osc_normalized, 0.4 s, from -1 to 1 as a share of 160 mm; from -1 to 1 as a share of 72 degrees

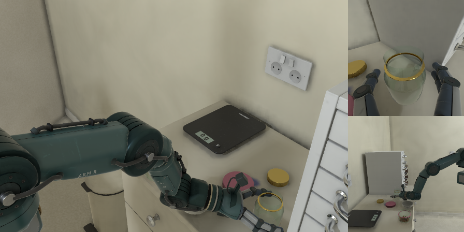R 572 394 36, 97 4 -26, 5 -100 1, 100, tips 0 -58 122, 10 56 123, -10 57 124. Camera 409 -179 681, -9 82 -57, 99 11 0

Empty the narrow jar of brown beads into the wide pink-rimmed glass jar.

[-0.114, -0.003, 0.085, 0.000, 0.000, 0.000, -0.89, 0.000, 0.000, 0.000, 0.000, 0.000, 0.000, 0.000, 0.000, 0.000]
